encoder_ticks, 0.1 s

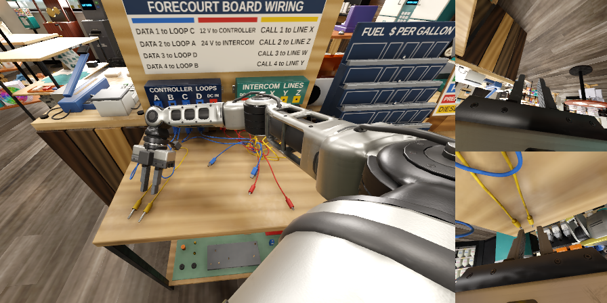R joints 73 26 -86 66 118 -80 -92, 467 -57 59, -37 53 -76, -82 -57 0, 24. L joints 68 84 -55 129 68 -74 47, 445 329 242, 64 0 -76, 0 100 0, 27. Torso joints 443. Base. Head -40 43. Camera 104 -53 471, 56 -47 -68, -64 -77 0
2880,2347,1073,2799,3395,1143,1007,24,2826,2999,1424,3518,2824,1210,2580,27,443,0,0,2048,1594,2537

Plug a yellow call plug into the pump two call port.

2875,2346,1073,2801,3392,1149,1006,24,2826,2999,1424,3518,2824,1210,2579,27,443,0,0,2048,1595,2537
